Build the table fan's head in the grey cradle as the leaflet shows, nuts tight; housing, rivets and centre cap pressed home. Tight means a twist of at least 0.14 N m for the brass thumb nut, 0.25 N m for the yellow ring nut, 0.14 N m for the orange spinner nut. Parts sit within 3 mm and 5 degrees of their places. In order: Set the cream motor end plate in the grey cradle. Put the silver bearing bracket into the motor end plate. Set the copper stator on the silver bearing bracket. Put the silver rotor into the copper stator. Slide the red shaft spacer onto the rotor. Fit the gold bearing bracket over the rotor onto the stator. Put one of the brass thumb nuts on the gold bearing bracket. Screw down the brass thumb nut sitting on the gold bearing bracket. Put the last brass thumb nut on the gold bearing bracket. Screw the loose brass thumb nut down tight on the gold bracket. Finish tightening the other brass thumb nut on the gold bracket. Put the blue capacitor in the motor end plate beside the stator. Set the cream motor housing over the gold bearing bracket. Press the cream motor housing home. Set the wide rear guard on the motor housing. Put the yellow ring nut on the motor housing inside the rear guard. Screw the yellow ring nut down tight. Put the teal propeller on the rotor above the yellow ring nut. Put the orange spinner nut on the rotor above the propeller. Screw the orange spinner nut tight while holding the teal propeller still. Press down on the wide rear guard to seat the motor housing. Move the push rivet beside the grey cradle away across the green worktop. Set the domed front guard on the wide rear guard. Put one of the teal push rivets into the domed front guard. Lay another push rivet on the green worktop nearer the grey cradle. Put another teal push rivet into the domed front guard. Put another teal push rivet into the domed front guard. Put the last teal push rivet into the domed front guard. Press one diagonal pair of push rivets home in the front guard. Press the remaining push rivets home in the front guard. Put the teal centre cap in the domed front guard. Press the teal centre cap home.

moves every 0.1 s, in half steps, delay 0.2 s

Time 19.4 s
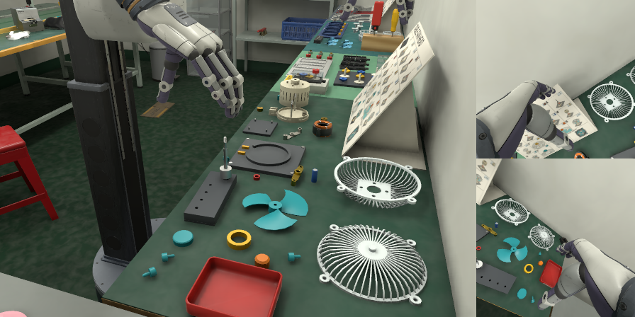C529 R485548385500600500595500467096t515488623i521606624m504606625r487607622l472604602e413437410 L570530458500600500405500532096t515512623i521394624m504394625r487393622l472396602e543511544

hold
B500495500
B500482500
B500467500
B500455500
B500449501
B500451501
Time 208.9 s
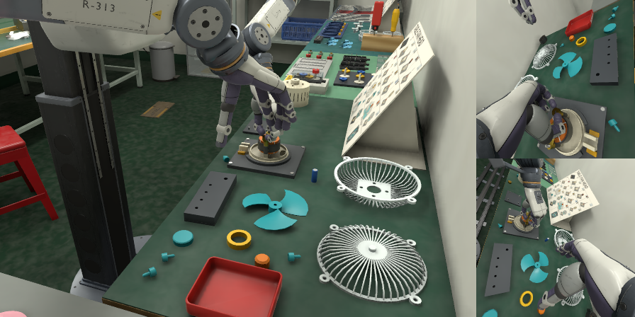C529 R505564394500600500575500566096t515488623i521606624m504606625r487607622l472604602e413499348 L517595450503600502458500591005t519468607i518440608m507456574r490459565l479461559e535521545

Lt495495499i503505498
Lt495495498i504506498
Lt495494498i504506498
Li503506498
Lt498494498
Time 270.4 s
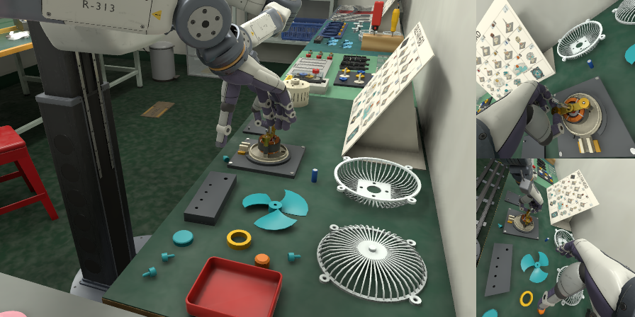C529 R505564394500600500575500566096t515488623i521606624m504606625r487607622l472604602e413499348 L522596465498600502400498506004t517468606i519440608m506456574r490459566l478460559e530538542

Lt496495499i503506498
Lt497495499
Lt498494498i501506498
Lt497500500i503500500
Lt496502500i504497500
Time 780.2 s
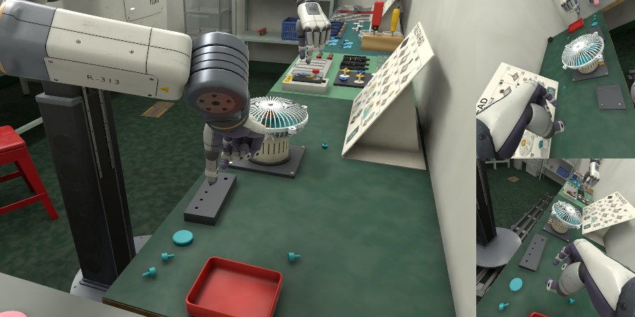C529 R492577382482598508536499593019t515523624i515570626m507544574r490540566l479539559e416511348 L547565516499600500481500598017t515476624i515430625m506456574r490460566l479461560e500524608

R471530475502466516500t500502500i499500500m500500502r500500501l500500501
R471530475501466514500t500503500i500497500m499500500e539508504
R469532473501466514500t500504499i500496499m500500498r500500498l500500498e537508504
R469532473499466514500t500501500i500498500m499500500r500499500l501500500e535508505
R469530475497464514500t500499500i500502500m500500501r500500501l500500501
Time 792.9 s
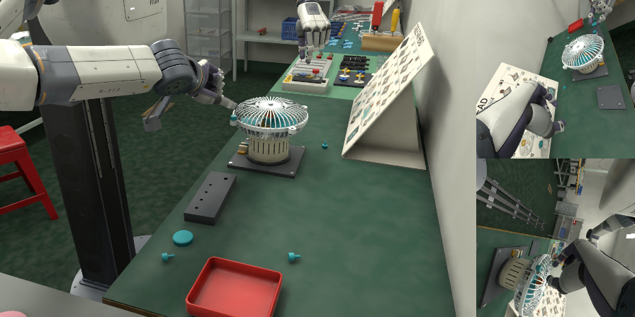C529 R495571446576553537455502589010t515529625i515564626m506543574r490541566l478539559e414528351 L547564516499600500481500598017t515476624i515430625m506456574r490460566l479461560e500524608

Re484540518
Re484542520
Re482544522
Re482548526
Re481552528
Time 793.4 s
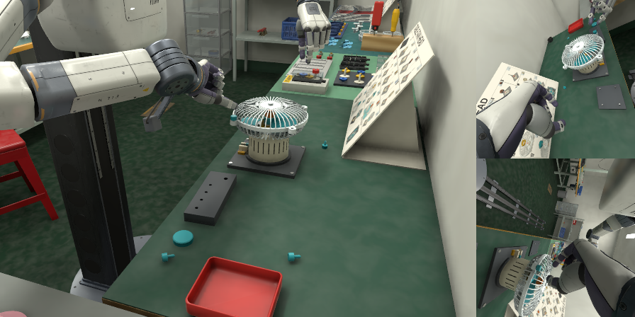C529 R495571446576554537455502589010t515529625i515564626m506543574r490541566l478539559e409538355 L547564516499600500481500598017t515476624i515430625m506456574r490460566l479461560e500524608

Re481556534
Re482558540
Re484560546
Re485564552
Re488568559
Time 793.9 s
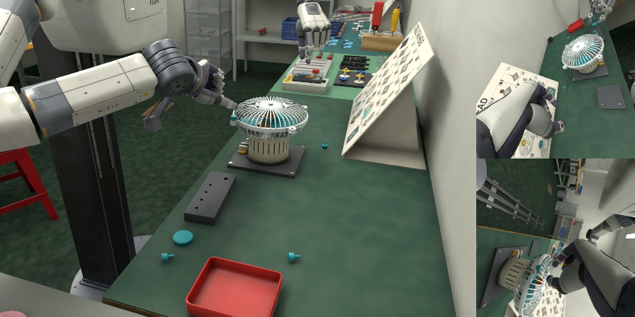C529 R495571446576553537455502589010t515529625i515564626m506543574r490541566l478539559e404551363 L547564516499600500481500598017t515476624i515430625m506456574r490460566l479461560e500524608

Re490568565
Re495568573
Re498564579
R500500498t500497500i500503500e501554574
R497506486498502502500e492528545
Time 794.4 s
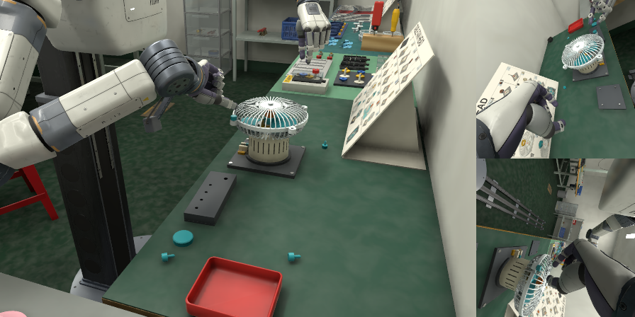C529 R495571446576553537455502589010t515529625i515564626m506543574r490541566l478539559e401569378 L547565516499600500481500598017t515476624i515430625m506456574r490460566l479461560e500524608

R489512469498502504500e479500510
R480522442499504506500e458480486
R472528420497506506500e444470479
R469534407497508506500
R468534403497508508500
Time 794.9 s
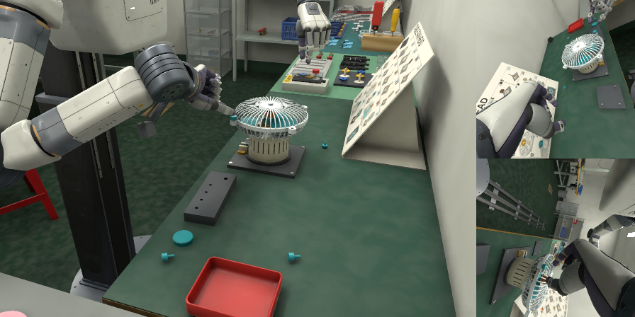C529 R492574439575555536456501590014t515527625i515567626m506543574r490541566l478539559e396574387 L547565516499600500481500598017t515476624i515430625m506456574r490460566l479461560e499524608

R468536403497508508500
R468536403497506508500e460478498
R466536403497506508500e469488507
R466536403497508508500e474488505
R466536403497508508500
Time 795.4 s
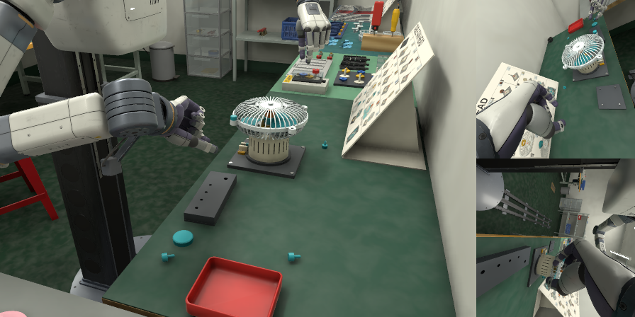C529 R484583415574561530462501592014t515526625i515567626m506543574r490541566l478539559e382566383 L547564516499600500481500598017t515476624i515430625m506456574r490460566l479461560e499524608

R468536403497508508500
R468536401497508508500
R468538403497508510500
R468536405497506510500
R471532414499506508500
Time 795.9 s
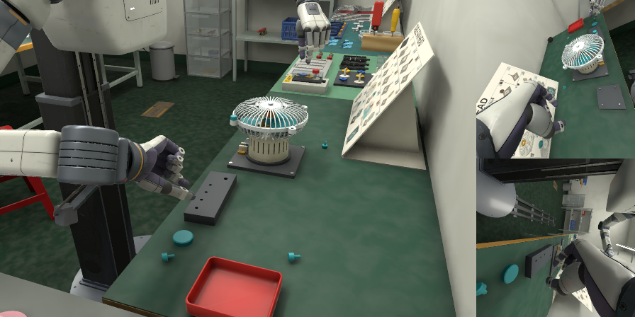C529 R476592389571566524468500595014t515526625i515567626m506543574r490541566l478539559e377562382 L547565516499600500481500598017t515476624i515430625m506456574r490460566l479461560e499524608

R478522436499506506500
R486516459
R494508480
hold
hold
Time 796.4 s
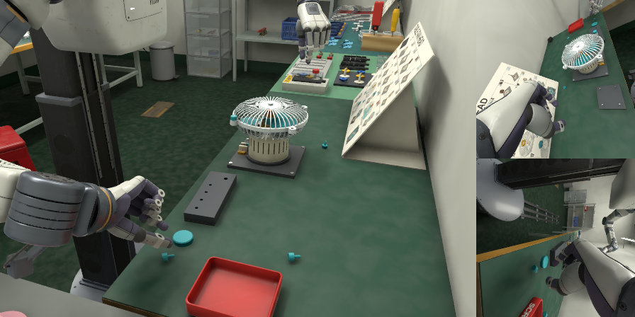C529 R469599370568570520473500596014t515526625i515567626m506543574r490541566l478539559e378559379 L547564516499600500481500598017t515476624i515430625m506456574r490460566l479461560e500524608

hold
R500508500
R500520500
R500532500
R500538502
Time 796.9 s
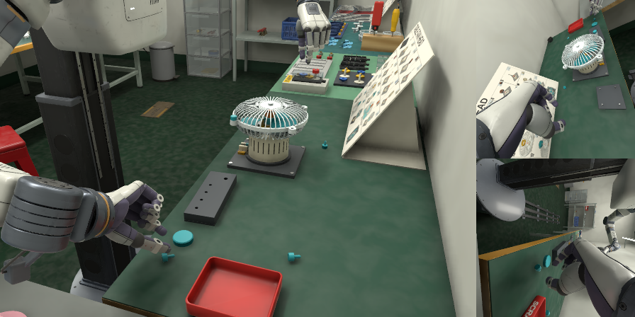C529 R469601369568571519473500596014t515526625i515567626m506543574r490541566l478539559e378559378 L547564516499600500481500598017t515476624i515430625m506456574r490460566l479461560e500524608

R500536500498502500500
R498528500
R498516500
hold
hold
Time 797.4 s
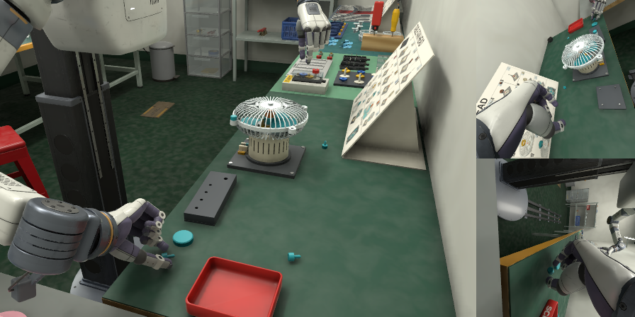C529 R469609369568571518473501596014t515526625i515567626m506543574r490541566l478539559e379561380 L547565516499600500481500598017t515476624i515430625m506456574r490460566l479461560e500524608

Rt500507500i500494500
hold
R500502500i500494500
Rt500506500i501493500
Rt500505500i501493500
Rt500505500i501492500
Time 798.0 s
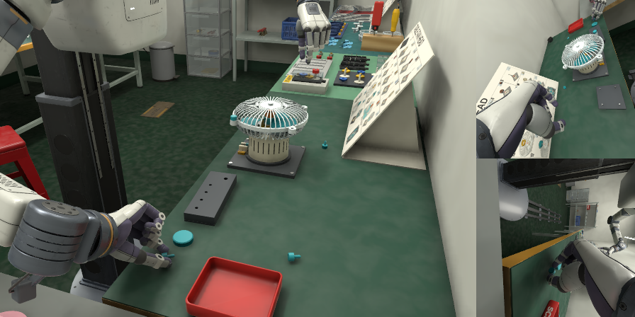C529 R469609369568571518473501596006t515532625i515563626m506543574r490541566l478539559e379562381 L547565516499600500481500598017t515476624i515430625m506456574r490460566l479461560e500524608

Rt500503499i501494498
Rt501508497i502490496m500500498r500500498l501500498
Rm500500497r500500497
Rt501511497i502489497l501500497
Rt501510497m500500497r500500497
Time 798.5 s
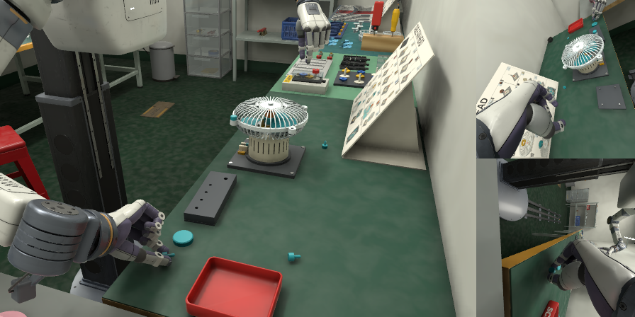C529 R469609369568571518473501596002t515535625i515560626m506543574r490541565l478539559e379562381 L547565516499600500481500598017t515476624i515430625m506456574r490460566l479461560e500524608

Rm500500497r500500497l500500498
Rm500500497l500500498
Rm500500497r500500497l500500498
hold
Rm500500497r500501498l500501498
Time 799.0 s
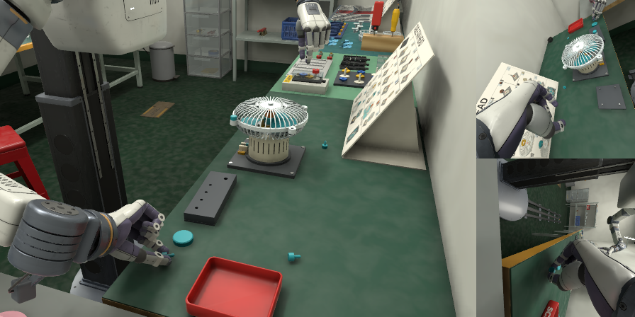C529 R469609369568571518473501596001t515536625i516559627m506544569r490540561l479539555e379562381 L547565516499600500481500598017t515476624i515430625m506456574r490460566l479461560e499524608

Rt501505499i501494499m500500499r500501500l500500499
Rt500501500i500500501m500500501r500500501l500500501
Rt500498500i500502500
Rt500496499i499505499
Rt500490499i499511498m500500502r500500502l500500502
Rt500490499i499514497m500500504
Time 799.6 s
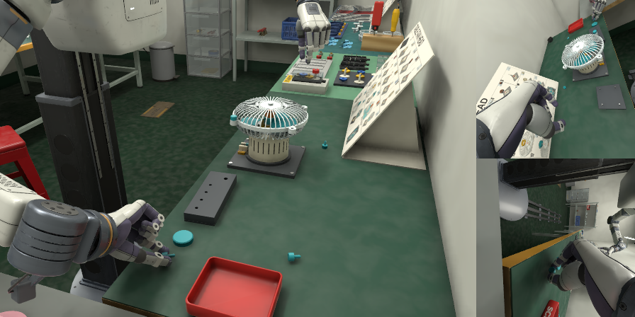C529 R469609369568571518473501596003t514534625i515561628m507544568r491541560l478540554e379562380 L547564516499600500481500598017t515476624i515430625m506456574r490460566l479461560e500524608

Rt500495500i500510496m500499504r500499503l500500503
Rm500499503r500499503
R500496500i501499499m500500502
R500492500i500496502m500501502r500500502l500500502
R500484500t501501500i500495502
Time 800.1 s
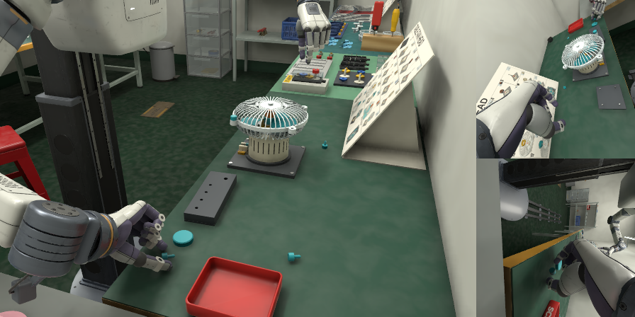C529 R469609369568571518473501596017t514525624i515572623m507543572r491540563l478540557e380562381 L547565516499600500481500598017t515476624i515430625m506456574r490460566l479461560e500524608

R500474500r499501502l501500502
R500466500
R502462500
R502468500
R500478500
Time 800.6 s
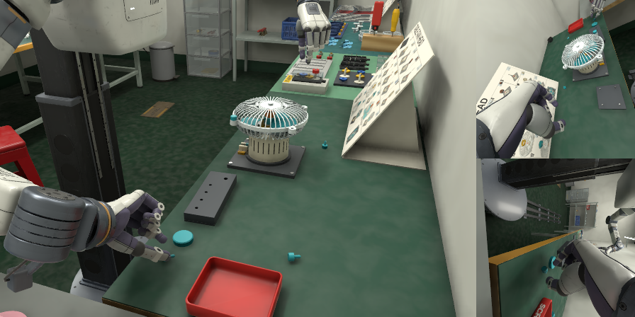C529 R469603369568571518474501596014t515526624i515568625m507544574r490540566l479540560e378560380 L547564516499600500481500598017t515476624i515430625m506456574r490460566l479461560e500524608

R500488500
hold
hold
hold
Re493480487
Re487456469
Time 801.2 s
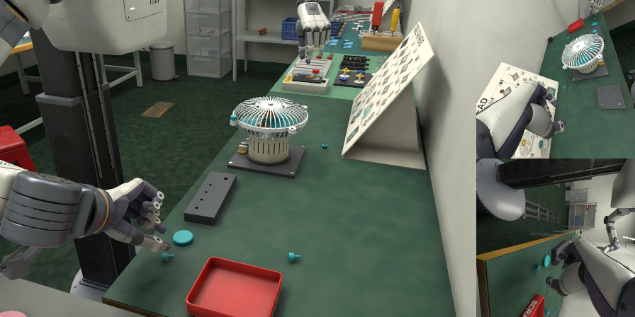C529 R469599369568571518473501596014t515526624i515568625m507544574r490540566l479540560e378559379 L547564516499600500481500598017t515476624i515430625m506456574r490460566l479461560e500524608

Re484438457
Re488434457
R498500500e492432459
Re498434462
Re501454474
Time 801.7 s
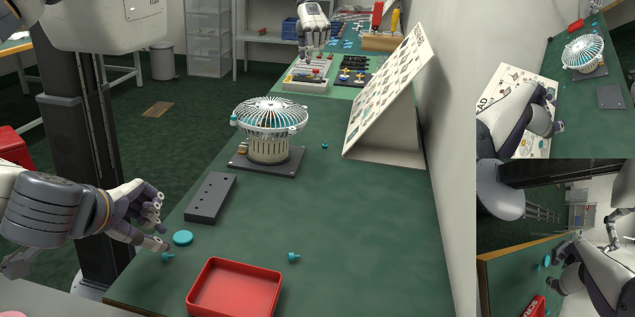C529 R469599369568571518473501596014t515526624i515568625m507544574r490540566l479540560e375548372 L547565516499600500481500598017t515476624i515430625m506456574r490460566l479461560e500524608

hold
hold
hold
R500500500498500504500
R502498500497500512500
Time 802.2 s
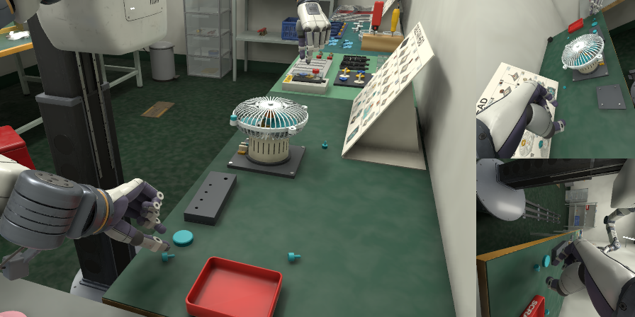C529 R469599369568571518473501596014t515526624i515568625m507544574r490540566l479540560e375539366 L547565516499600500481500598017t515476624i515430625m506456574r490460566l479461560e500524608

R504498500496502522500
R506496501493502531500
R508496501491502535500
R506498503490502537500e548448459
R506498503492502539500
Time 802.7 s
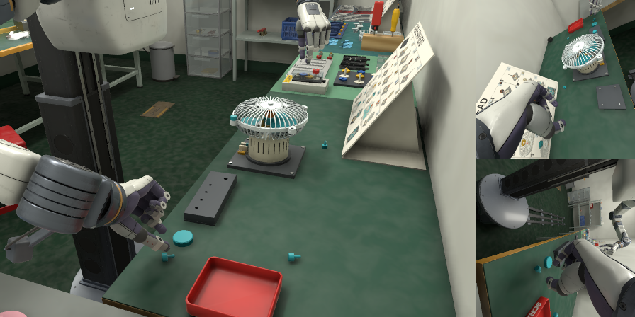C529 R470599369555582515474500597014t515526624i515568625m507544574r490540566l479540560e379534362 L547564516499600500481500598017t515476624i515430625m506456574r490460566l479461560e500524608

R506498501492504539500
R508496499490504539500
R508498501490504537500
R508500503492502537500
R506500501493502535500
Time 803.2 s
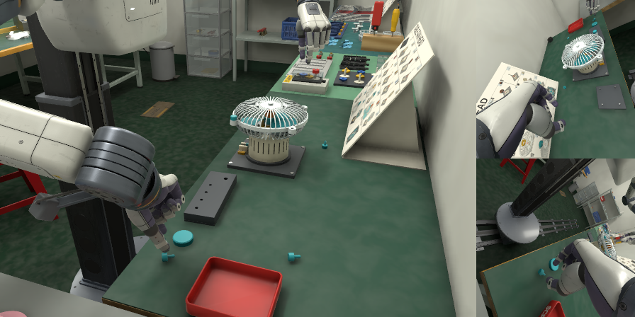C529 R470599370524597506477500597014t515526624i515568625m507544574r490540566l479540560e391528355 L547564516499600500481500598017t515476624i515430625m506456574r490460566l479461560e500524608

R506500501495502527500
R504500502496502519500
R502500500
hold
hold
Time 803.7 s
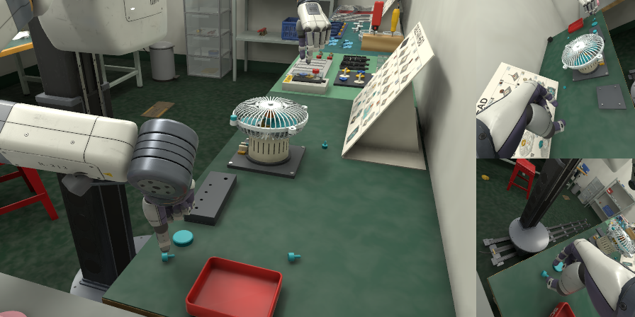C529 R470599370501600501479500598014t515526624i515568625m507544574r490540566l479540560e400538356 L547565516499600500481500598017t515476624i515430625m506456574r490460566l479461560e500524608

hold
R498508500
R498520500
R496532502
R498538500
R498536500
